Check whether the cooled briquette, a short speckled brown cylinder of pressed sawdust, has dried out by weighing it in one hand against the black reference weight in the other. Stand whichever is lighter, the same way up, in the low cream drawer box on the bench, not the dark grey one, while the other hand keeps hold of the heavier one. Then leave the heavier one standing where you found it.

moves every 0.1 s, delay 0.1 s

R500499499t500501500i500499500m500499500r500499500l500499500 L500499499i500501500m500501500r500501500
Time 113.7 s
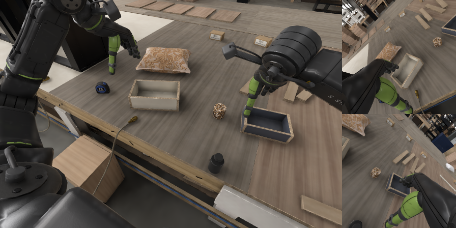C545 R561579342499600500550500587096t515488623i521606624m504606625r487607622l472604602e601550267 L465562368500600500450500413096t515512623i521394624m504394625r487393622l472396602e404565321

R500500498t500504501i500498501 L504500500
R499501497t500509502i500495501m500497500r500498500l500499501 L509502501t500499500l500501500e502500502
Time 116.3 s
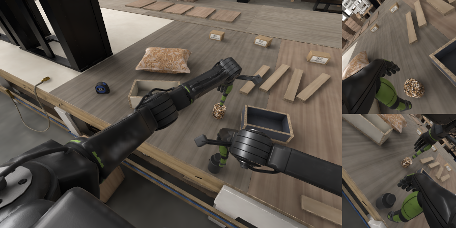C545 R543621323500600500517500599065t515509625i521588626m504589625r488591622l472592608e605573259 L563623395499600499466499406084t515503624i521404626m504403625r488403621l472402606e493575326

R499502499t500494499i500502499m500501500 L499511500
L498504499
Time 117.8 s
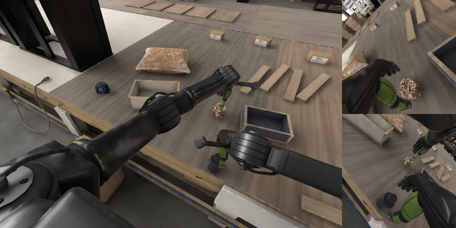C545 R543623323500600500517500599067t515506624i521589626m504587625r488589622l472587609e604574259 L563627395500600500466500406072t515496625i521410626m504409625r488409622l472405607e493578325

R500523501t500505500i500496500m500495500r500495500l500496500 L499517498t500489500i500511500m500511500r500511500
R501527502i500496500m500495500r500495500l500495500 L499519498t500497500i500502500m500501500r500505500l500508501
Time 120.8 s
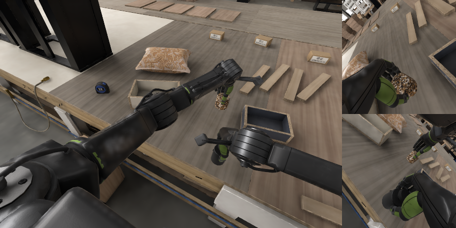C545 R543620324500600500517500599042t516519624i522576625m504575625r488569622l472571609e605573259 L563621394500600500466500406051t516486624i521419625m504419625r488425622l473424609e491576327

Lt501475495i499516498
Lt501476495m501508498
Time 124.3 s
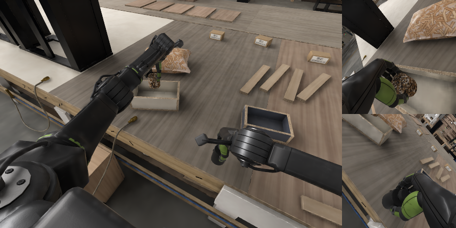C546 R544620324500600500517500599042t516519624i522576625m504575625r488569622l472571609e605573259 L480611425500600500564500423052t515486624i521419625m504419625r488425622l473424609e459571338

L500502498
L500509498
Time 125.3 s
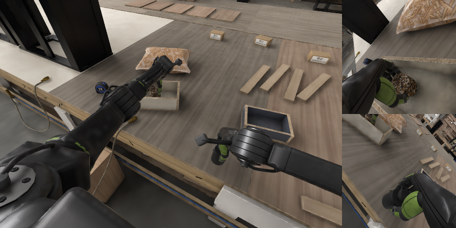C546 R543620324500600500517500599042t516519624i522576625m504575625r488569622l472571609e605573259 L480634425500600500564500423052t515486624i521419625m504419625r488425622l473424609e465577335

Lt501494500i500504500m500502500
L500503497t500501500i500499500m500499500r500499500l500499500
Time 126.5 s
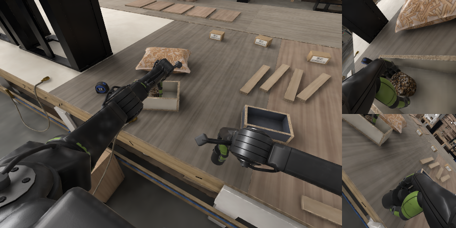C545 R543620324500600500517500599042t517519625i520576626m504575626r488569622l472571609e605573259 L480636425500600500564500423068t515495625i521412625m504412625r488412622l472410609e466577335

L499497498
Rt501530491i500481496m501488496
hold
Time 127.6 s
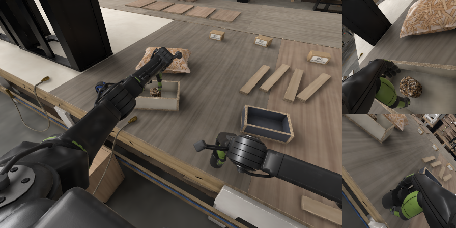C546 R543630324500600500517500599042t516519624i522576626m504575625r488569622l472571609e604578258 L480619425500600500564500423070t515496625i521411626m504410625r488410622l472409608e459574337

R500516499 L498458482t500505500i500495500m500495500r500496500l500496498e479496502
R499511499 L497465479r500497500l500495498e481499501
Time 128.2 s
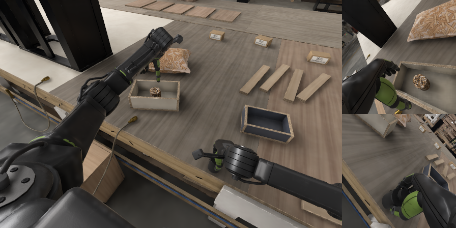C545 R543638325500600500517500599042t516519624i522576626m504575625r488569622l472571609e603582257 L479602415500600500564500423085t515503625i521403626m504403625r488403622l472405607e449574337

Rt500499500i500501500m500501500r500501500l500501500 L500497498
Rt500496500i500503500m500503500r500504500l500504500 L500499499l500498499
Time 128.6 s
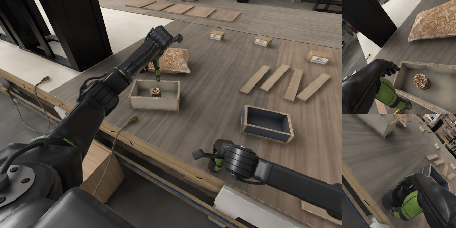C545 R544638325500600500517500599049t516516624i522580626m504579625r488572622l472574609e603582257 L479602415500600500564500423085t515503625i521403626m504403625r488403622l472404607e449574337

Rt499494500m500506500r500511500
Rt499497500i499501500m500502500
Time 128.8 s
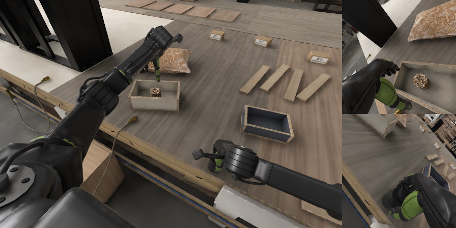C545 R544638325500600500517500599060t516510625i521585626m504584626r488580622l472583609e603582257 L479602415500600500564500423085t515503625i521403626m504403625r488403622l473404607e449574337

R500499498t499499500i500499500m501500500r500505500l500504500
R500495498
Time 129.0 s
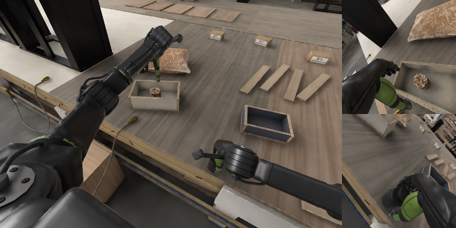C545 R544638324500600500517500599059t515510625i521584626m504584626r488583622l472585609e603582257 L479602415500600500564500423085t515503625i521403626m504403625r488403622l473404607e449574337

R500488499
R500478499
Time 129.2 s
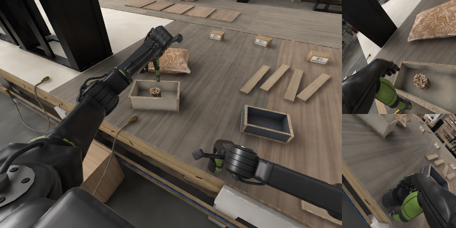C545 R544636324500600500517500599060t515509625i521584626m504584626r488584622l472587609e603581257 L479602415500600500564500423085t515503625i521403626m504403625r488403622l473404607e449574337

R501469499t500499500i500501500m500502500r500502500l501501500
R501459499
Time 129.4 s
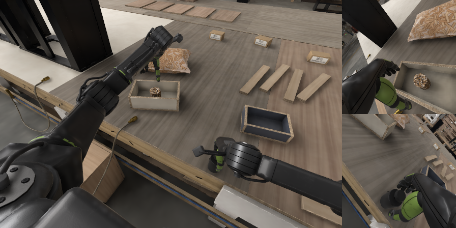C545 R544630324500600500517500599060t515509625i521584626m504584626r488585622l472587609e604578258 L479602415500600500564500423085t515503625i521403626m504403625r488403622l473404607e449574337

R500454498t500496500i500504500m500504500r500504500l501501500
R500457497l500502500
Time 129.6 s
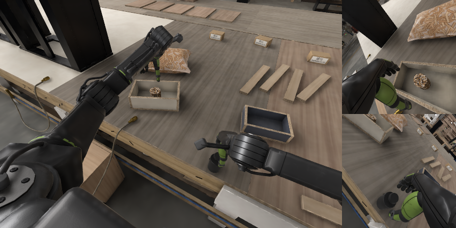C545 R544620324500600500517500599063t515508625i521585626m504586626r488586622l473588609e605572259 L479602415500600500564500423085t515503625i521403626m504403625r488403622l473404607e449574337

R501464496t500494500i500506500m500506500r500505500l500505498
R501475497
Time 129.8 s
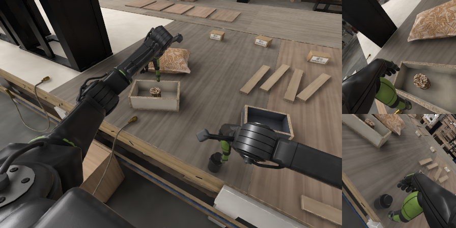C545 R544612324500600500517500599069t515505625i521588626m504588626r488589622l473590609e606568260 L479602415500600500564500423085t515503625i521403626m504403625r488403622l473404607e449574337

R501484498
R500492498
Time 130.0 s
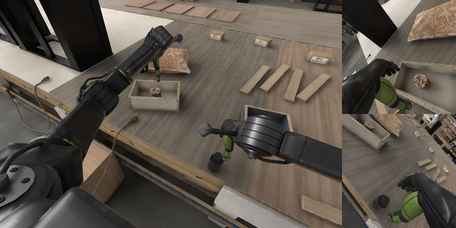C545 R544609323500600500517500599074t515502625i521591626m504591626r488591622l473590609e606566260 L479602415500600500564500423085t515503625i521403626m504403625r488403622l473404607e449574337

hold
hold
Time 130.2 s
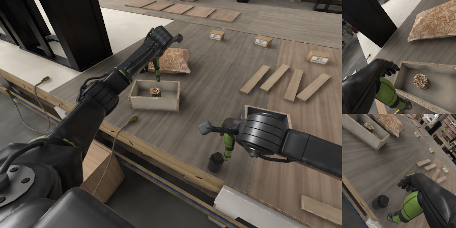C545 R544608323500600500517500599074t515502625i521591626m504592625r488591622l473590609e606566260 L479602415500600500564500423085t515503625i521403626m504403625r488403622l473404607e449574337

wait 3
R501500499
L501499500
hold
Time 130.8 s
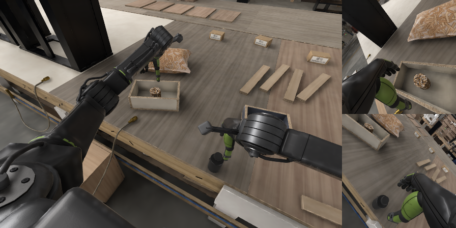C545 R544608323500600500517500599074t515502625i521591626m504592625r488591622l473590609e606566260 L479602415500600500564500423085t515503625i521403626m504403625r488403622l473404607e449574337

L501498499
hold
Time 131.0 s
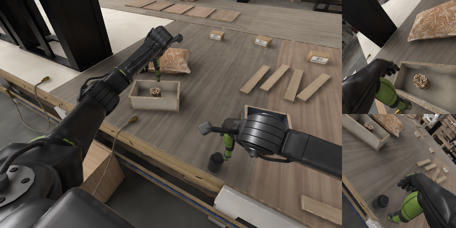C545 R544608323500600500517500599074t515502625i521591626m504592625r488591622l473590609e606566260 L479602416500600500564500423085t515503625i521403626m504403625r488403622l473404607e449574337

hold
L500498499500499500500
hold
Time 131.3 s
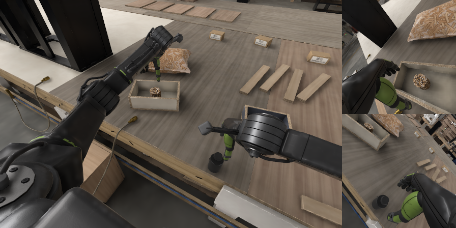C545 R544608323500600500517500599074t515502625i521591626m504592625r488591622l473590609e606566260 L479602416500600500564500423085t515503625i521403626m504403625r488403622l473404607e449573337

hold
hold
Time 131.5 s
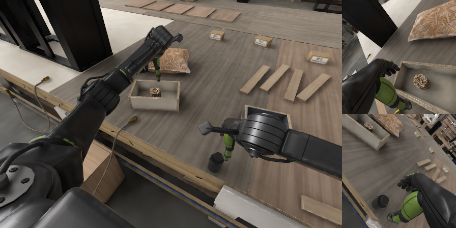C545 R544608323500600500517500599074t515502625i521591626m504592625r488591622l473590609e606566260 L479602416500600500565500424085t515503625i521403626m504403625r488403622l473404607e449573337

hold
hold
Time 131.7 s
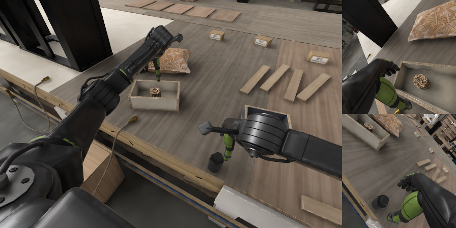C545 R544608323500600500517500599074t515502625i521591626m504592625r488591622l473590609e606566260 L479602416500600500565500424085t515503625i521403626m504403625r488403622l473404607e449573337

hold
hold
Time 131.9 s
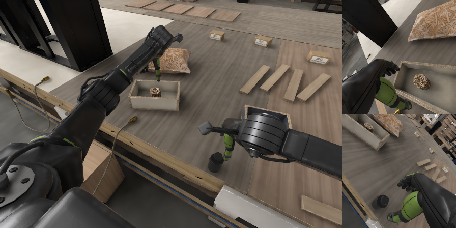C545 R544608323500600500517500599074t515502625i521591626m504592625r488591622l473590609e606566260 L479602416500600500565500424085t515503625i521403626m504403625r488403622l473404607e449573337

hold
hold
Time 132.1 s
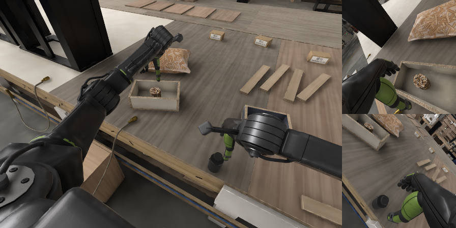C545 R544608323500600500517500599074t515502625i521591626m504592625r488591622l473590609e606566260 L479602416500600500565500424085t515503625i521403626m504403625r488403622l473404607e449573337

done
